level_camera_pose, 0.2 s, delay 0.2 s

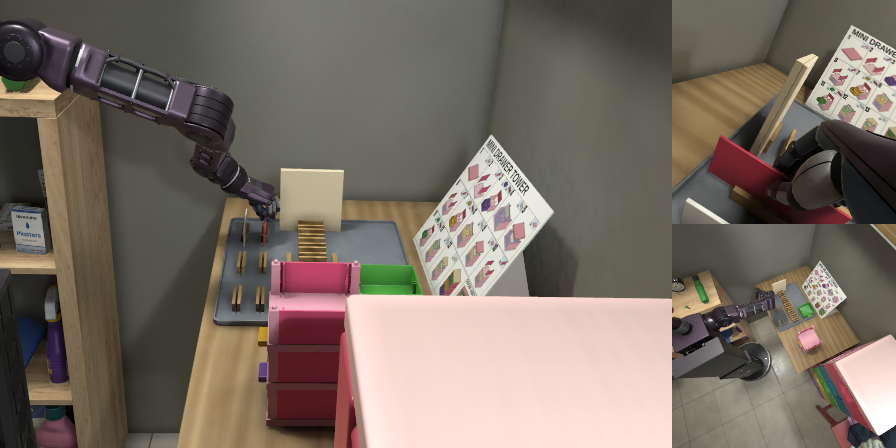R -127 688 1528, 12 96 27, 99 -14 6, 0, tips 13 33 105, 20 46 105, 5 45 106, -8 34 55, -18 33 49. Base. Camera 1525, 2 42 91, 100 -5 0
R468672632512596527599486506000t500500500i500500500m500500500r500500500l500500500 B500500500

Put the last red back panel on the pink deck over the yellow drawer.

R467652626509596528598486517000t501509497i499496499m500496498r500500496l501500497
